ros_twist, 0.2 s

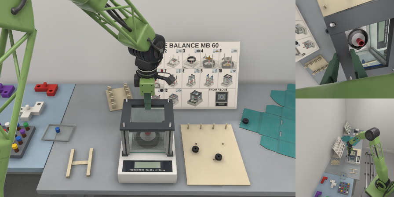R 741 -41 182, 0 0 -100, -84 -54 0, 32. Base. Camera 141 -451 814, 64 44 -64, 56 -83 -1

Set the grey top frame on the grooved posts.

twist: {linear: {x: 0.000, y: 0.000, z: 0.000}, angular: {x: 0.00, y: 0.00, z: 0.00}}
gripper: {position: 0.041}
cmd_vel: {linear: {x: 0.000, y: 0.000}, angular: {z: 0.00}}
